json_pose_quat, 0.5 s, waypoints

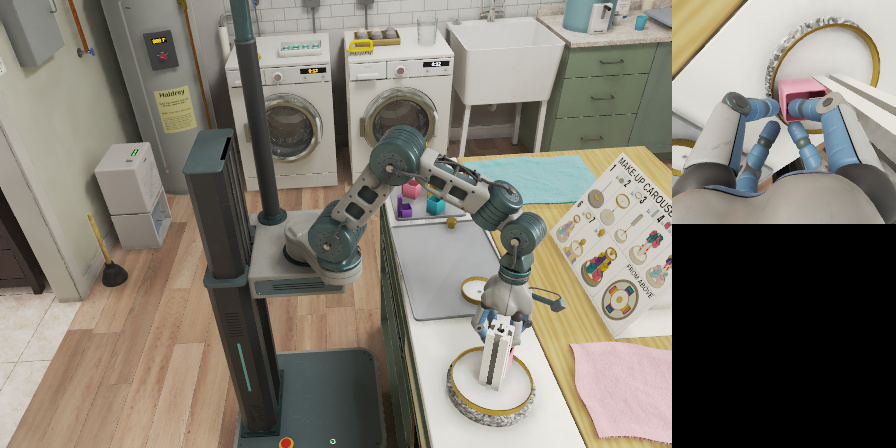R 471 -367 81, -10 -13 -99, -99 -13 11, 22, tips 0 -21 158, 20 0 157, 0 20 157, -20 0 157. Base. Camera 147 -1126 961, -1 81 -59, 100 -3 -5
{"arm": {"position": [0.471, -0.367, 0.081], "rotation": [0.080, 0.750, -0.656, 0.005], "gripper": 0.022, "thumb": [0.000, -0.021, 0.158], "index": [0.020, 0.000, 0.157], "middle": [0.000, 0.020, 0.157], "ring": [-0.020, 0.000, 0.157]}, "base": [0.000, 0.000, 0.000]}

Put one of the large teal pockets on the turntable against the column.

{"arm": {"position": [0.475, -0.352, 0.107], "index": [0.020, 0.000, 0.158], "middle": [0.000, 0.020, 0.158]}}
